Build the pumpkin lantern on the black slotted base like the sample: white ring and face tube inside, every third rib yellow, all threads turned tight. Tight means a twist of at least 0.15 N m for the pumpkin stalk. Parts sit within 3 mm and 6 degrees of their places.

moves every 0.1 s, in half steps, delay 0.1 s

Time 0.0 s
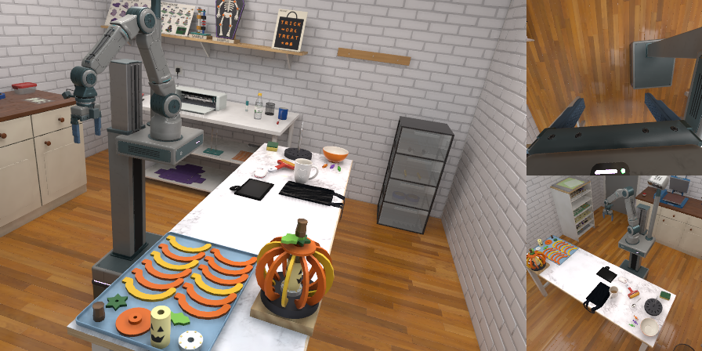C523 R346633600500600500525500597110e379522663

hold
B502500497
B507500488
B514500474
B522499461
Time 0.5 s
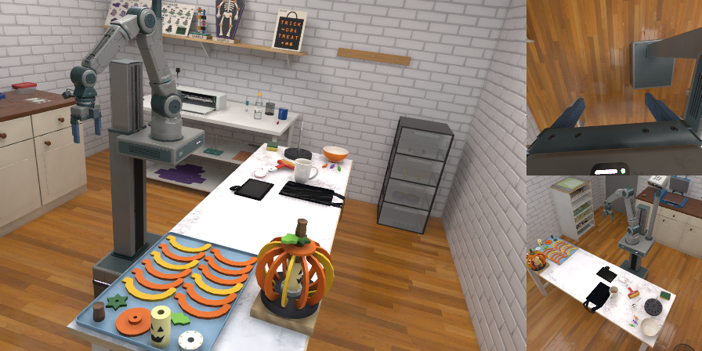C523 R346633601500600500527500596110e380522663

R500500500 B529499450
B534498442
R500500500 B538498434
B541497428
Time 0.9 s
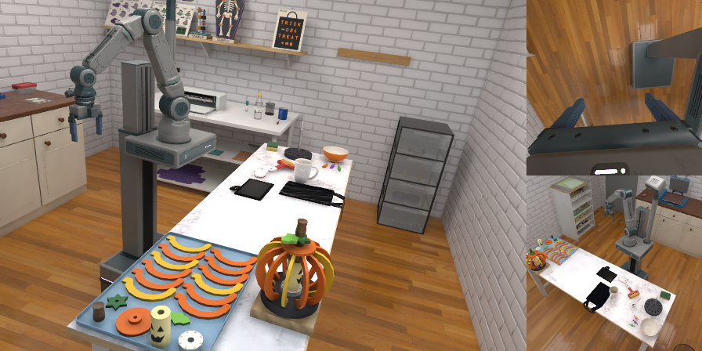C523 R344633604500600500542500591110e387522660

B543497425
R500500500 B544497423
B544497424
B543497426
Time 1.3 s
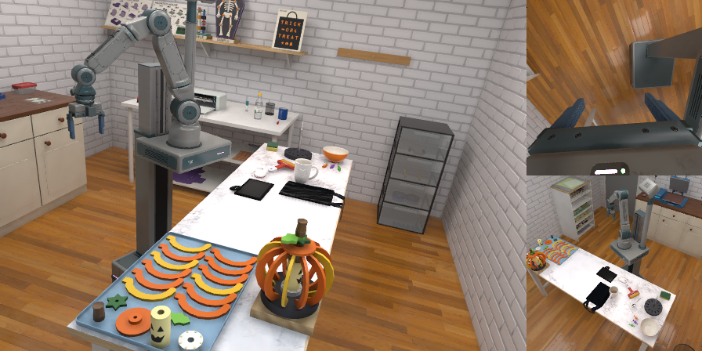C523 R342633609500600500561500579110e396522654

B541497431
B537497438
B531498446
R500500500 B525498457
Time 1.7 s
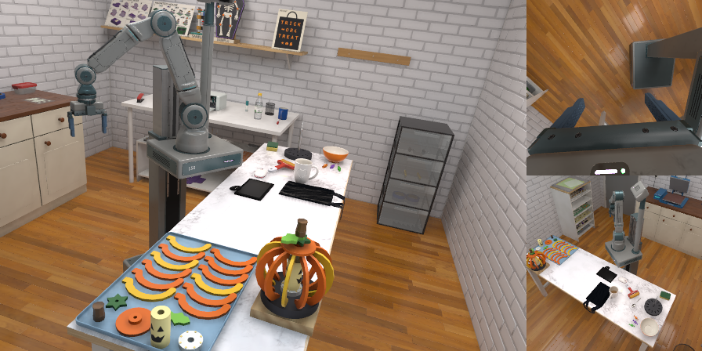C523 R342633613500600500576500565110e404522647

B519499469
B513499480
hold
R500500500 B507499505
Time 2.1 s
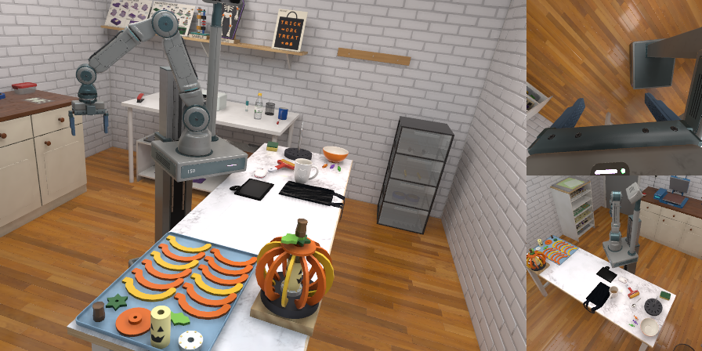C523 R342633615500600500581500558110e407522642

B518499519
B533500535
R505500491 B545501552
B554503563
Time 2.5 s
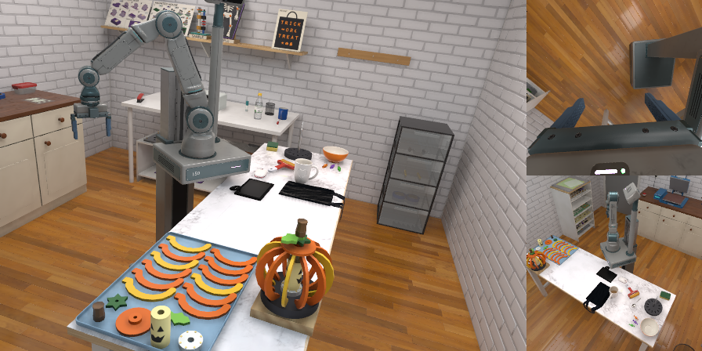C523 R351633602500600500578500563110e413522635

B559504568
R502498499 B561504569
B560504566
B556504561
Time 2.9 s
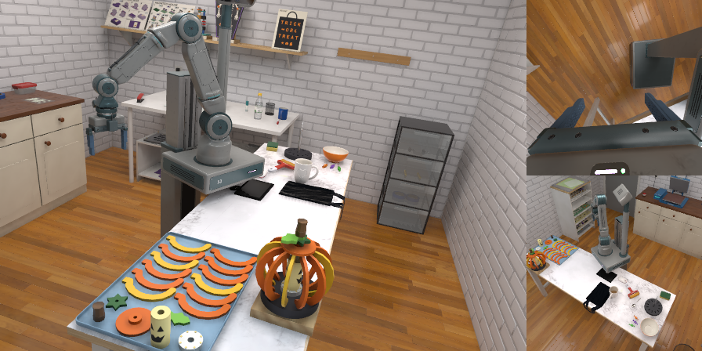C523 R380633567500600500564500576110e434522613

B548503553
R499500502 B536502539
B523502525
hold
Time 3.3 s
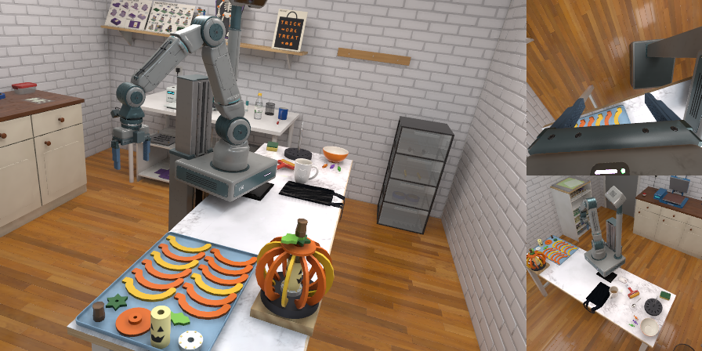C523 R407633546500600500553500585110e455522597

R495500503
hold
hold
hold
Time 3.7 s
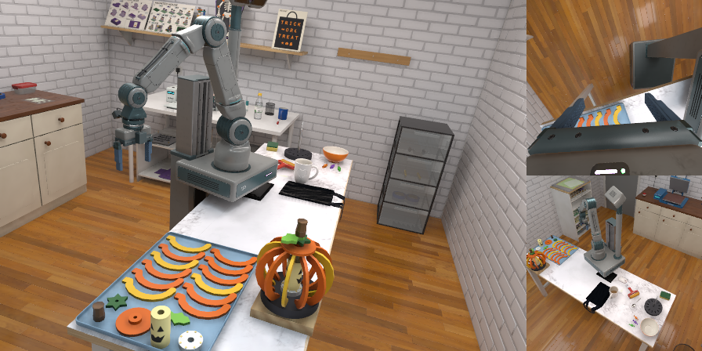C523 R407633546500600500552500585110e457522596

hold
hold
R515506477499498502460 B500500500
R531514450499494504460
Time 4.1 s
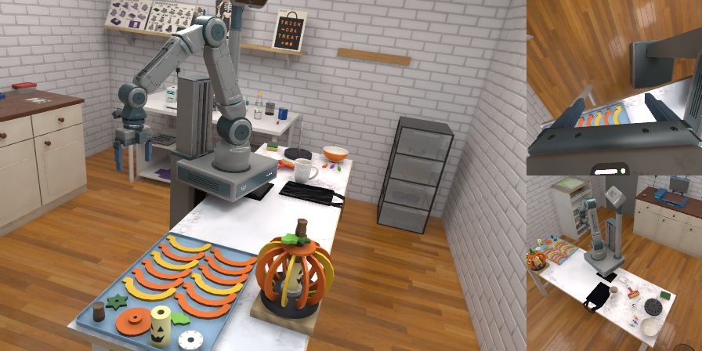C523 R407633545500600500552500585108e457522596

R542522427498486508474
R547526414497480512500
R550528410496474515500
R550526410497470518500
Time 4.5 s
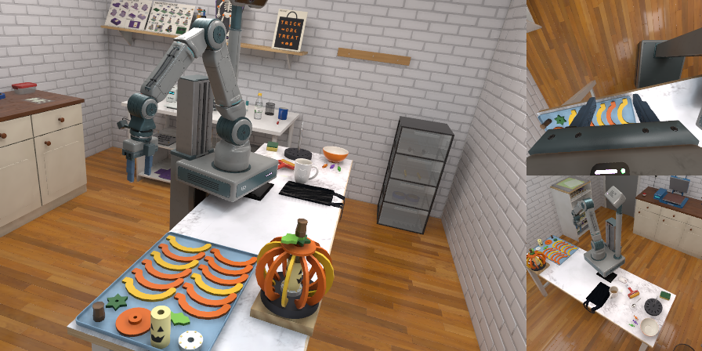C523 R417638529494600498542504591067e457524589

R550526410496468520500
R548526410495466519500
R550526412495466519500
R550524412495468519500
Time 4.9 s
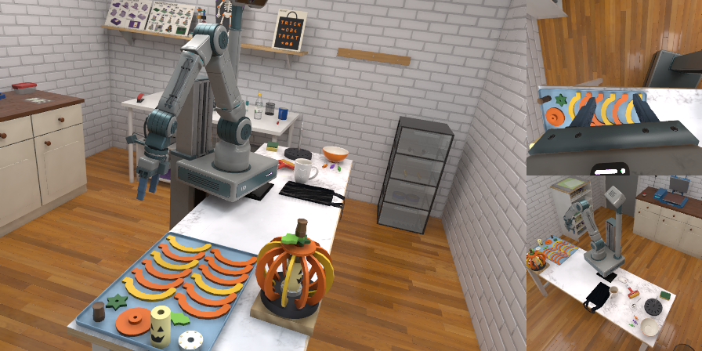C523 R428644510481598492517511598067e460527578

R550524410495468517500
R548526410495468517500
R548526410495468519500
R551524408495468519500
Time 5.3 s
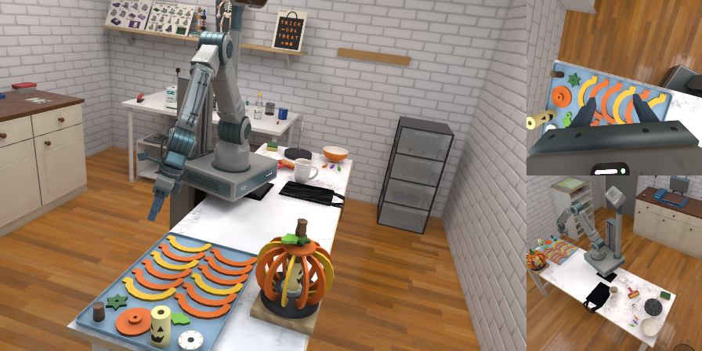C523 R439650490471594483491515598067e466533565

R553522409495466519500
R550524410495466519500
R550524410495468519500
R551524408495468519500
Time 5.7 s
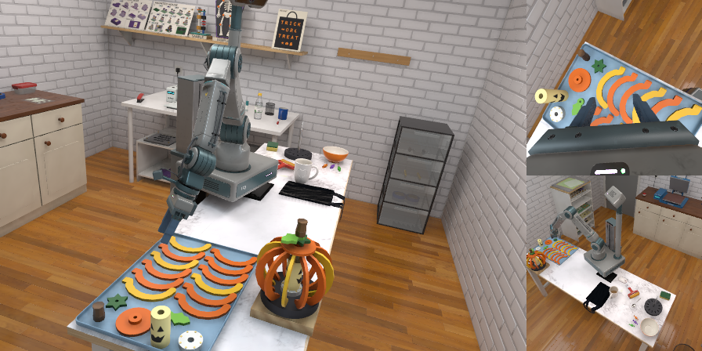C523 R450655471464589471465516592067e475541553

R553524409495468519500e538548453
R553524409495468519500
R551524408495466519500
R551524408495466519500
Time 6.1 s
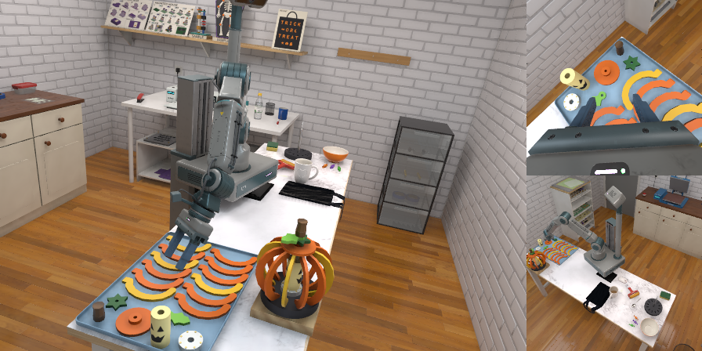C523 R462661451460582459442512580067e484552542

R551524408493468517500
R551524408493468517500
R547526407495468519500
R543530406495472517500
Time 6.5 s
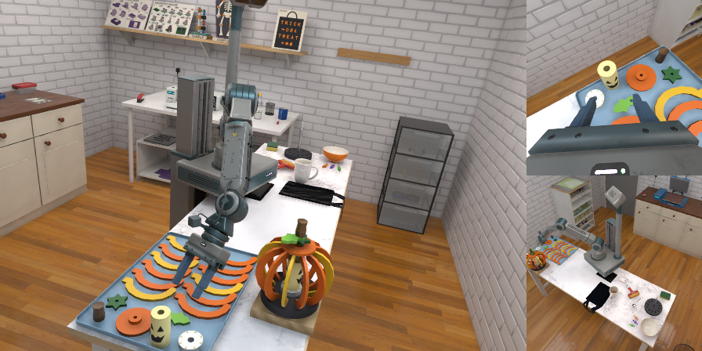C523 R473667431462575446423505563067e491566533

R528536414497480512500
R516540430498488508500
R503540459497494503500
R498538485498498499500
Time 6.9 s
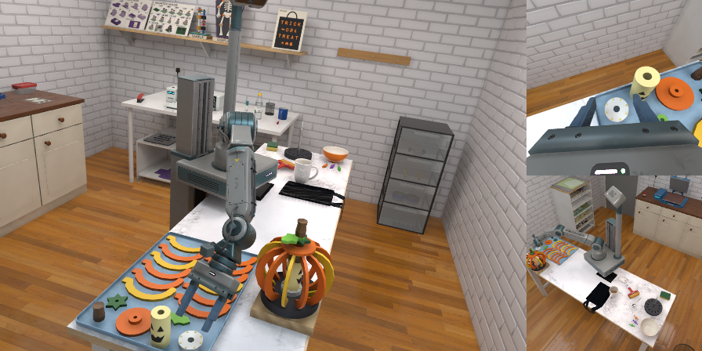C523 R479675415463571440415500552067e493585525

R497522497
hold
hold
hold
hold
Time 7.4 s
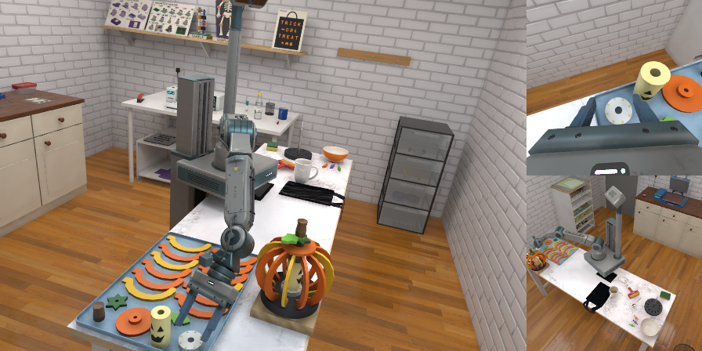C523 R479679414464571439414500552067e493591524

hold
R499502502
R499506502500498500500
R499508502
R499510504
R499510504500498500500
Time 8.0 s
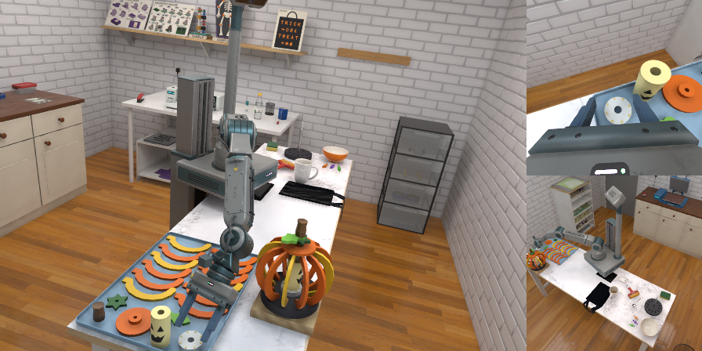C523 R479680414464571439414500551067e493591524

R499510502
R498508501500498500500
R499508502
R499508504500498500500
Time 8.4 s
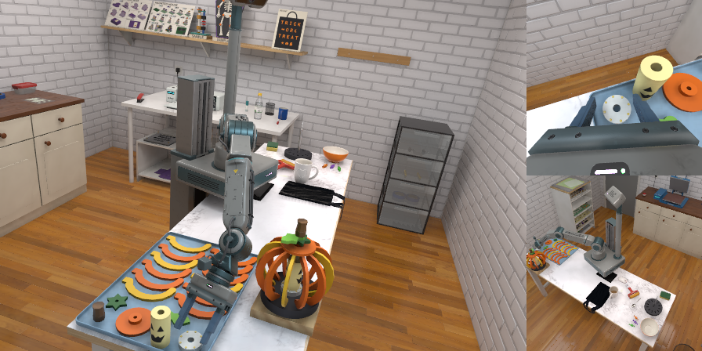C523 R478682415465571439413500550067e493591524

R501510504
R499510502500498500500
R499510502
R499510504
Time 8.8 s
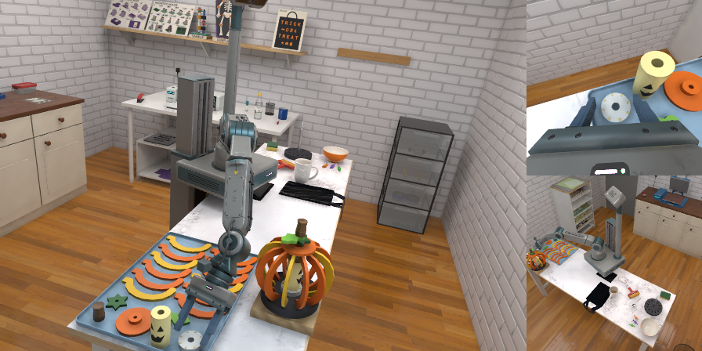C523 R478684415466571438413500549067e493592523

R499510502
R500512500
R500512500
R502510501
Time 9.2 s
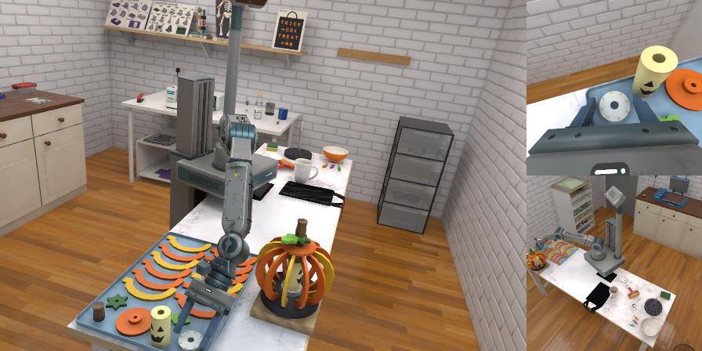C523 R478687415466571438413500549067e494593523

R502508501
R500510500
R500512500
R500508500
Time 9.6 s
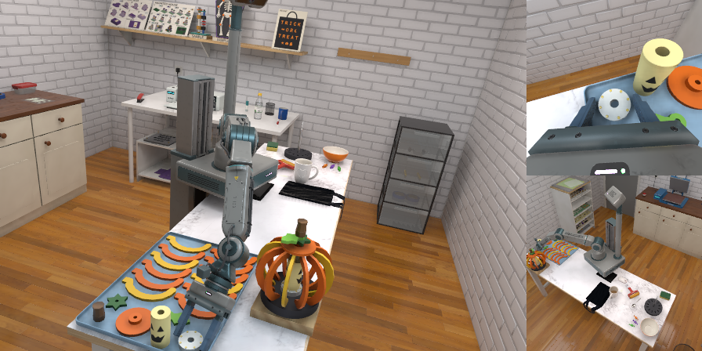C523 R478689416466571438413500549067e494595523

R500500500
hold
hold
hold
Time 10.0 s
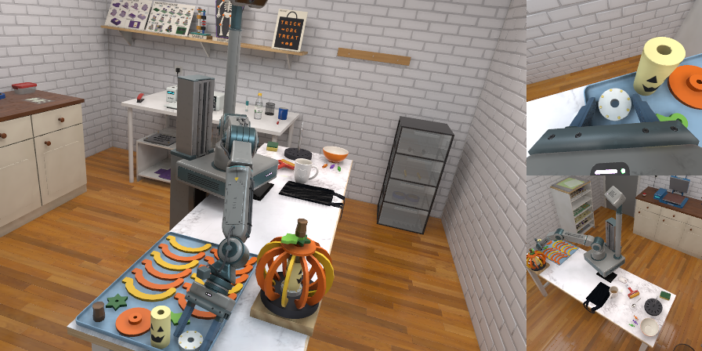C523 R478689415466571438413500549067e494595523

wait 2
R500500500500500500460
R500500500500500500460
R500500500500500500460
R500500500500500500490
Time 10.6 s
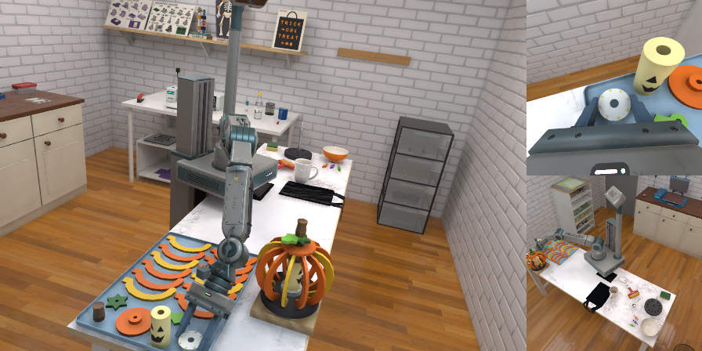C523 R478689415466571438413500549056e494595523

R500500500500500500490
R500500500500500500490
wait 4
R499478502
R500456506
R501446525
R500448550
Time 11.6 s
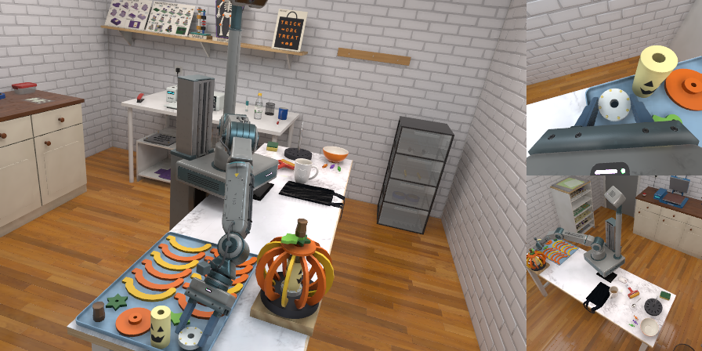C523 R478685416466571438413500549056e494591524

R500446575500504500500
R497446593500510500500
R498448601502514501500
R502454604502516501500
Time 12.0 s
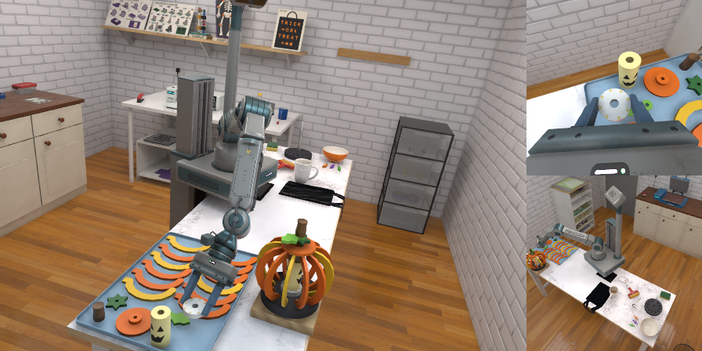C523 R478673431464570439414501551056e503572532

R508458606500518500500
R515462608500522500500e538436558
R522466608502524501500e525438557
R523470608502524501500e521444558
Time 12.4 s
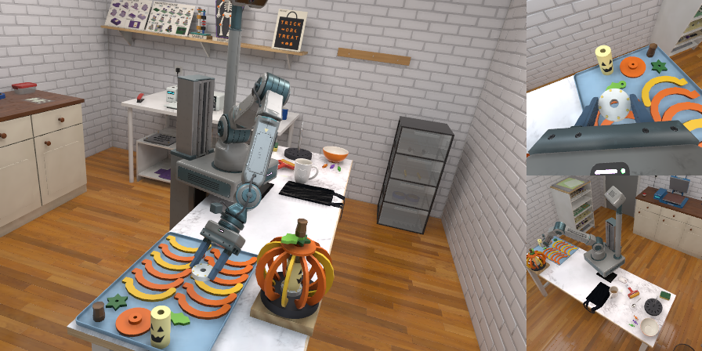C523 R479664453457571444421501562056e515556545

R530474608500524500500e519450557
R534476607500524500500
R539478606502524501500
R540480607502524501500
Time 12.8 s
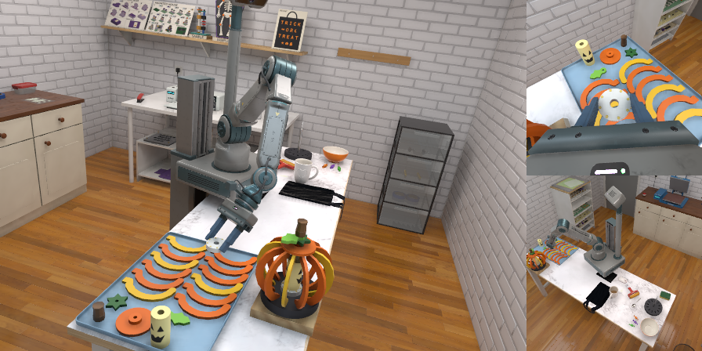C523 R485657476448571452433501574056e519545557

R545482606502524501500
R547482607502524501500
R547484605500524500500
R547484605500526500500
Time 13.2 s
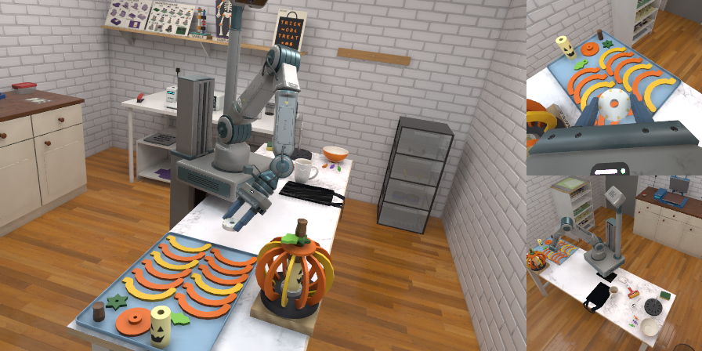C523 R494653499440571462447500585056e521537569

R547484607502526501500
R547486607502524501500
R547486607502524501500
R549486607502524499500
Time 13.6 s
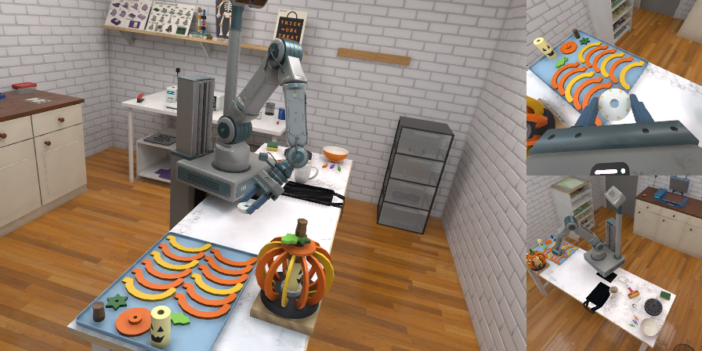C523 R503649522434570473462501593056e523532580

R549486607502524499500
R547486607502524501500
R546486609502524501500
R546486611502524501500
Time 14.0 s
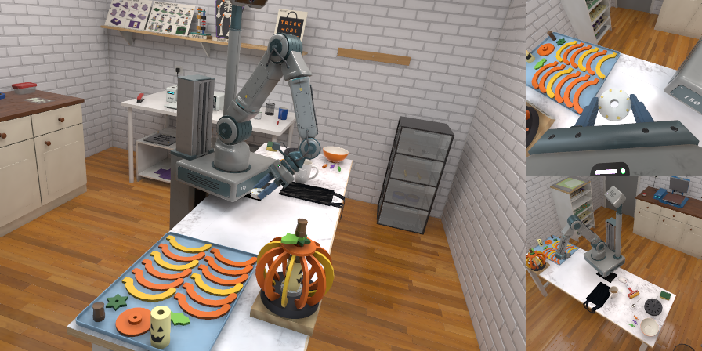C523 R513646545431571484479501598056e523529589

R544486610502524501500
R544486610502526501500
R541486611502526499500
R539486613502524499500
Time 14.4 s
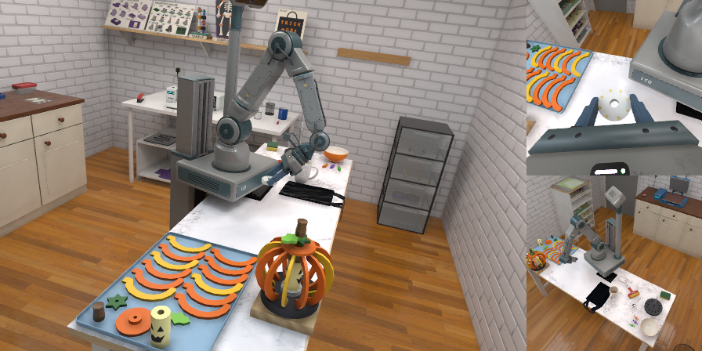C523 R521642568429570497496501600056e523527596

R536486614502524501500
R538488615502524501500
R536488614502524501500
R534488616502524499500
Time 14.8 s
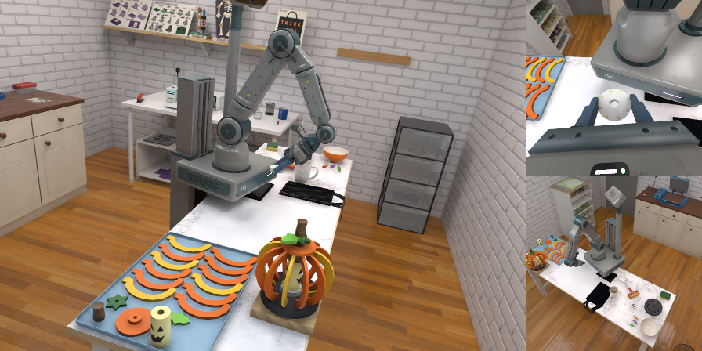C523 R529640592430571509513501599056e523525603

R531488617502524499500
R531488617502524501500
R530490616502524501500
R529490618502526499500
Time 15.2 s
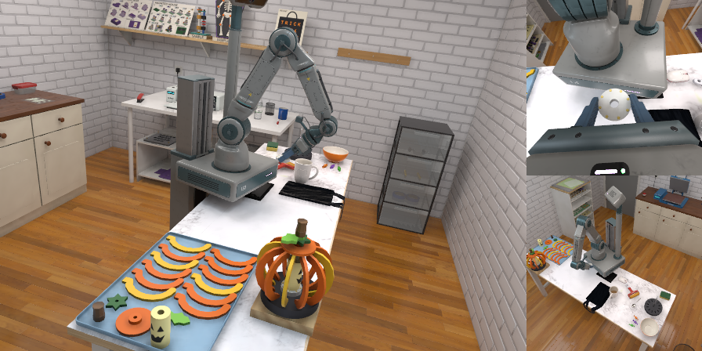C523 R535637617432571520530501595056e523524609

R527490618502526499500
R527490618502524499500
R525492617502524501500
R525492619502524501500
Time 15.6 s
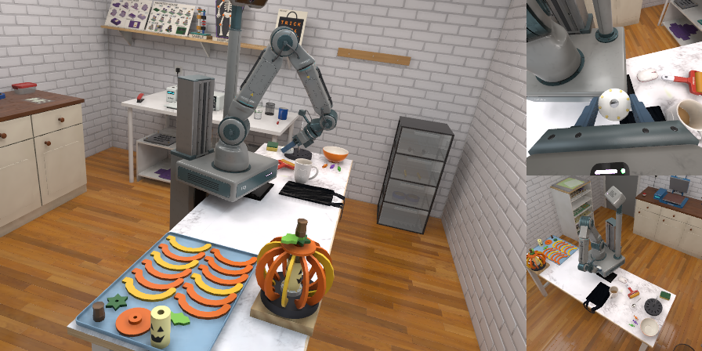C523 R540635641437571532547501589056e523524614

R523492619502524499500
R523494619502524499500
R520494620502524501500
R522494621502524501500
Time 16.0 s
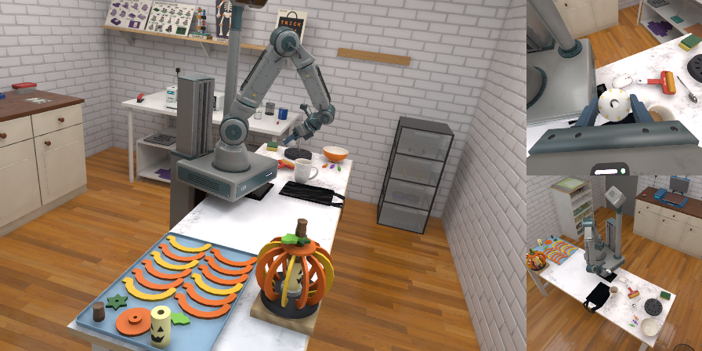C523 R544634666444571542561501579056e524525620

R522494621502524499500
R521496618502524499500
R519496618502524499500
R520496620502526499500
